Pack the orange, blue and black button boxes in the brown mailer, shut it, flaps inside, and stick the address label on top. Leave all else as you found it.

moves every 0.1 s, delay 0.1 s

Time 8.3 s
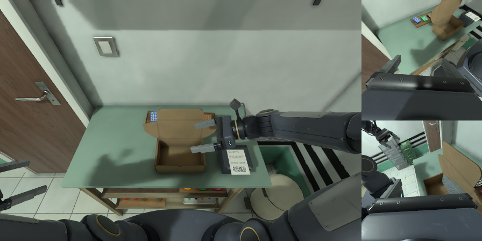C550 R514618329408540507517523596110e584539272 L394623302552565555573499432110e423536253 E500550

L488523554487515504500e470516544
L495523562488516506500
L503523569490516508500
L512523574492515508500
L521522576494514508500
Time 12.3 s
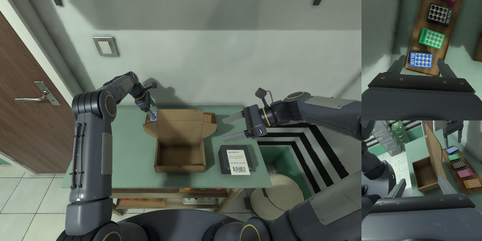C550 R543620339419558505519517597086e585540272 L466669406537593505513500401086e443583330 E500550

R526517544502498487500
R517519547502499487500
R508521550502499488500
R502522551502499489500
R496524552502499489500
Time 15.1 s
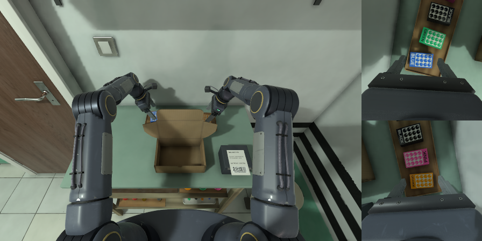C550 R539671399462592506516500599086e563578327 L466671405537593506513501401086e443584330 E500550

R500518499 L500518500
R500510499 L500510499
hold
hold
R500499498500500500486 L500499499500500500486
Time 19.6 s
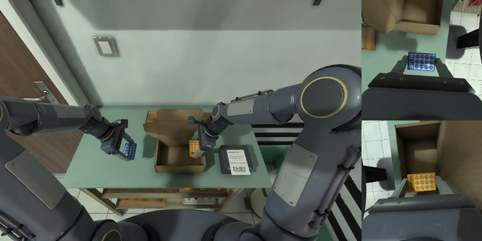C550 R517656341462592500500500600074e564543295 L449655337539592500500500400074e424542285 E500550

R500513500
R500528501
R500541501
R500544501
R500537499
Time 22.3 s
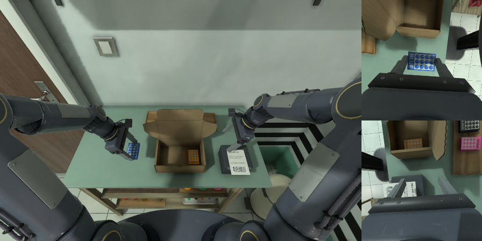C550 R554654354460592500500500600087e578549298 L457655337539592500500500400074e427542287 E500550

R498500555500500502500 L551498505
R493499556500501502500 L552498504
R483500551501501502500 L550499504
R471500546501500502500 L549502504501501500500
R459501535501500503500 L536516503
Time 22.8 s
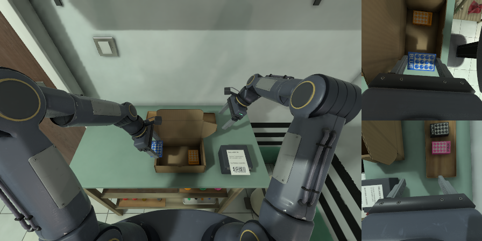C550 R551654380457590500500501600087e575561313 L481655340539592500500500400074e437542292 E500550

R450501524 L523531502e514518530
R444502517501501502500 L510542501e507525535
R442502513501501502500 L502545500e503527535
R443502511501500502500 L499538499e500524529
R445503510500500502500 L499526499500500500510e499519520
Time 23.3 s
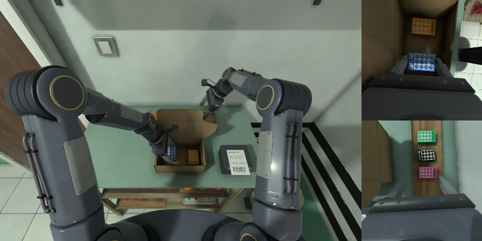C550 R523655394453588500501500600087e559571323 L492673341538592500499500400074e444554309 E500550

R448511510500500502500 L500514499e499511510
R457521508500501502500 Le500504503
R474529505
R491530501501500501500
R500520500
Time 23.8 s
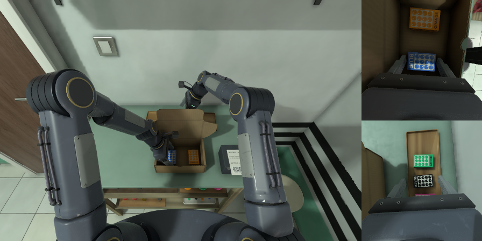C550 R502665398451587500501501600087e549582329 L492678341538592500499500400084e444556312 E500550

hold
hold
hold
hold
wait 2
R500509498 L499484498
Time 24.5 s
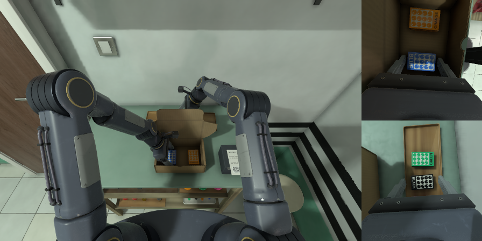C550 R502669398450587500501500600087e549583330 L492678341538592500499500400084e444556312 E500550

R501519498 L498468498
R501523498 L497456498
R501520499500501500485 L495452498
R500512499 L482455497
L468463497
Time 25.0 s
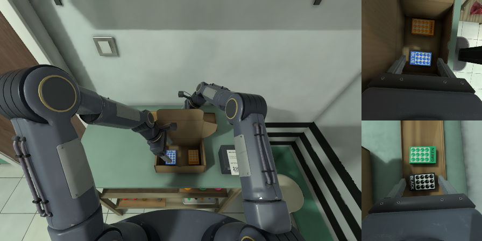C550 R502678398450587501502500600087e549588332 L490660340538592500499500400084e441544296 E500550

L455473496
L451482496
L456487496
L465490497
L481494498500500501500
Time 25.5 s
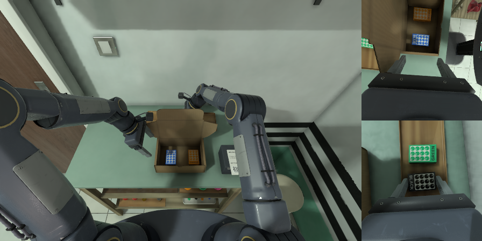C550 R502678398450587501502500600073e550588332 L468648339539592500500500400084e430540283 E500550

hold
L501499499
hold
hold
hold
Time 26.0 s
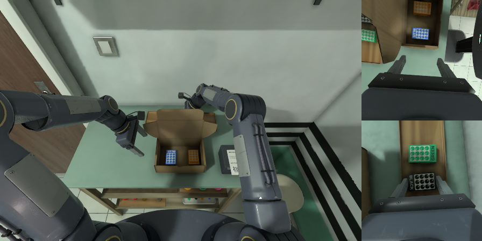C550 R502678398450587501502500600073e549588332 L465648339538593500500500400084e430540283 E500550

hold
L501500500
hold
L501499499
L501499499
hold
R501491499
R501477499
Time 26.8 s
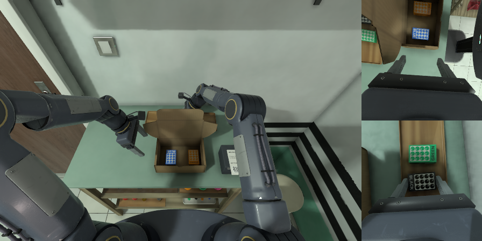C550 R502678398450587501502500600073e549588331 L465648339538593500500500400084e430540283 E500550

R501464499
R501457498
R510458496
R526465493
R541476491
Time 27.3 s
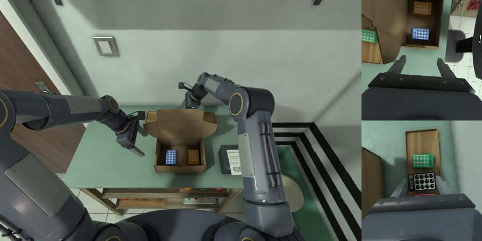C550 R504661398450587501502500600073e551578328 L465648339538593500500500400084e430540283 E500550

R550488489
R553495487500499500500
R555497487
R552497486
R552497484
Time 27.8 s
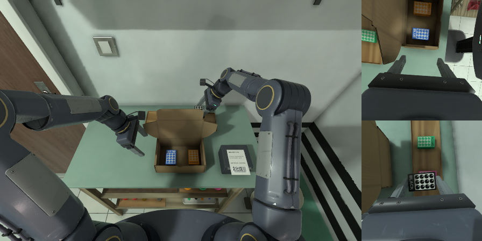C550 R531654392450587501501500600073e568568320 L465648339538593500500500400084e430540283 E500550

R549497476
R541497467
R531498457500499500500
R519498450
R508499447
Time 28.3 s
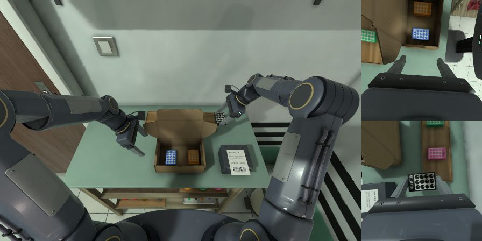C550 R552653376450587501500499600073e580558308 L465648339538593500500500400084e430540283 E500550

R503499444
R500499449
R500499457
R500499472
R500499485
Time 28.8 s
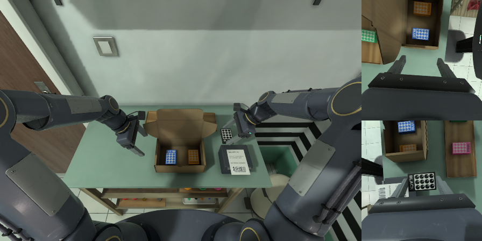C550 R553653351450587501500499600073e583548293 L465648339538593500500500400084e430540283 E500550

hold
hold
hold
hold
hold
R499499500
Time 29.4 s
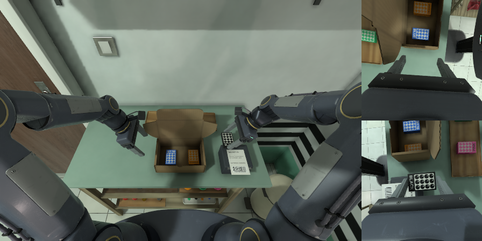C550 R553653349450587500500500600073e583547293 L465648339538593500500500400084e430540283 E500550

hold
hold
hold
B496500500
B484500500
B471500500
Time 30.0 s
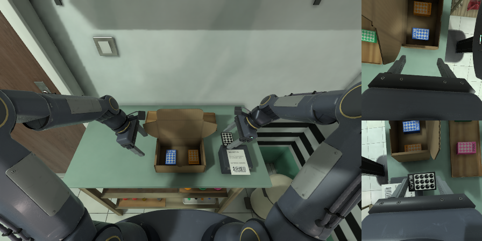C550 R553653349450587500500500600073e583547291 L465648339538593500500500400084e430540281 E500550

B466500500
B473500500
hold
hold
hold
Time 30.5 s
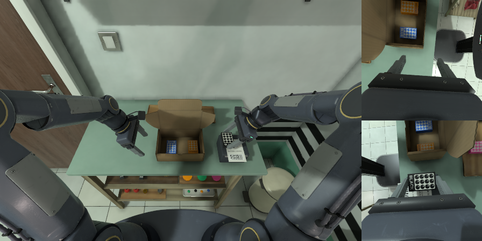C550 R553653350450587501500499600073e583548295 L465647340538593500500501400084e430540285 E500550

hold
hold
hold
hold
hold
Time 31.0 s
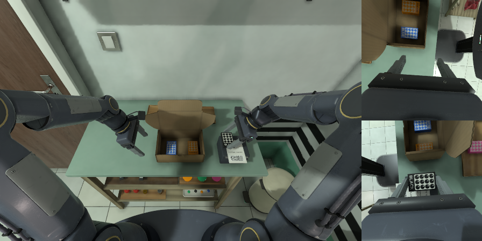C550 R553653349450587500500500600073e583547293 L465648339538593500500500400084e430540283 E500550

R484500500 L492501506500500495480
R467500502 L484503513500500490500
R453500503 L476506520500500485500
R447501504 L473506523500500483500
R444501504 L474505526500500482500
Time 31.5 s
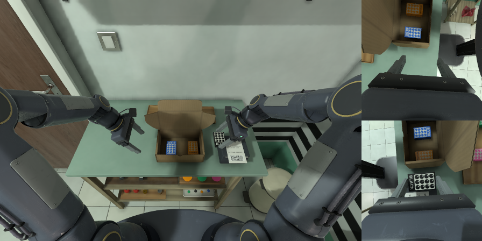C550 R539653351450587500500500600073e577547296 L458649346552585499499500400076e423546291 E500550

R445501504 L478503527501500482500
R444501504 L484499530501500481500
R446503505 L490496532500499482500
R453514504 L498492536500499482500
R466527502 L503489538500500482500
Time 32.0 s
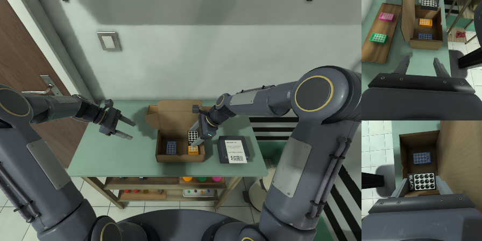C550 R510655354450587500500500600073e563550305 L449650362577564500500500400064e413562305 E500550

R483540501 L506487539500500482500
R494547500 L507487539500500482500
R501542499 L506488534500499485500
R502530498500500501510 L505490526501499488500
R502515499 L503493513501500493500
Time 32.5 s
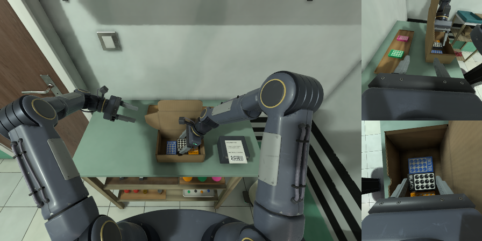C550 R503676354450587500500500600073e561562317 L451644381592538500500499400064e410581316 E500550

L502497504
hold
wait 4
R501499499
hold
hold
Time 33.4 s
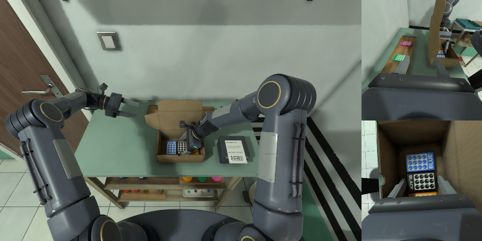C550 R504678354450586500500500600083e561563318 L452643384594534500500500400064e410583317 E500550

R502483499
R503466498
R504453498
R506448498500500500460
R515449498500500504460
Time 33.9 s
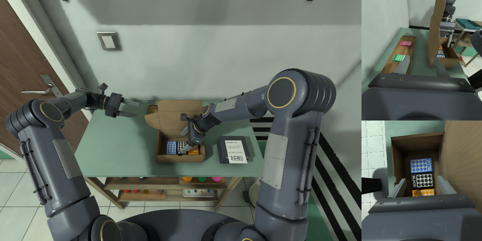C550 R505661354450586500500500600083e562552308 L452643384594534500500500400064e410583317 E500550

R526451499500500508460
R536456499500499512500
R540459500500499514460
R541460501500500515470
R540461504500500515500
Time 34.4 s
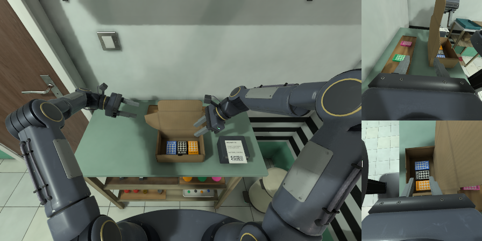C550 R520640354435576500500499600032e575546296 L452643384594534500500500400064e409583317 E500550

R532465518499500516500
R523470534499500517500
R510482539500499515500
R502491536500500511500
R498497521500500506500
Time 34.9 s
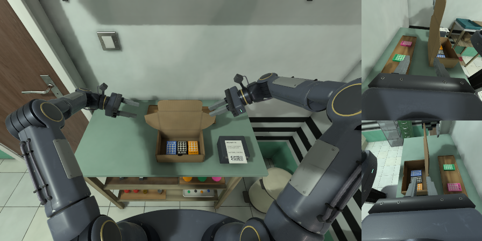C550 R533625369416555500500500600024e585554300 L452643384594534500500500400064e409583317 E500550

hold
hold
R499499499
R497501499 L502499499
R488507499 L512499499
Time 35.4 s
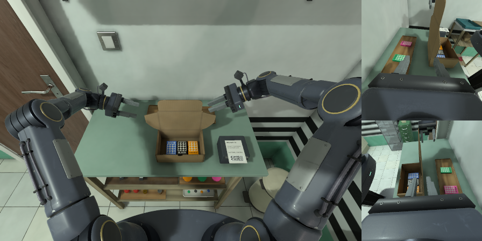C550 R532625371415553500500500600024e585556302 L452643384594534500500500400064e409583317 E500550

R477513499 L523499499500499500500
R469518499 L528499499
R467520499 L526499498
R469518498 L516499498
R473515498 L506499499
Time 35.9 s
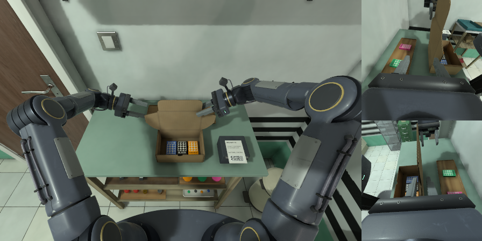C550 R517634371415553500500500600024e581558308 L463643383594534500500500400064e413579317 E500550

R483509499
hold
hold
R501499498500501500476
hold
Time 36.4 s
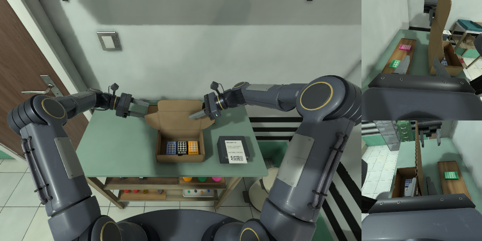C550 R513637371415553500500500600024e580559309 L464643384594534500501500400064e413579317 E500550

hold
hold
hold
hold
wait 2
L501499493
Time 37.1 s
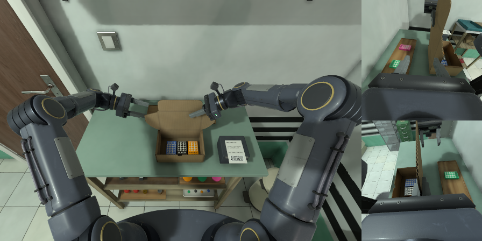C550 R513637371415553500500500600002e580559309 L464643384594534500501500400064e413579318 E500550

L501499487
L502498483
L505499481
L510499481500501499500
L516499482
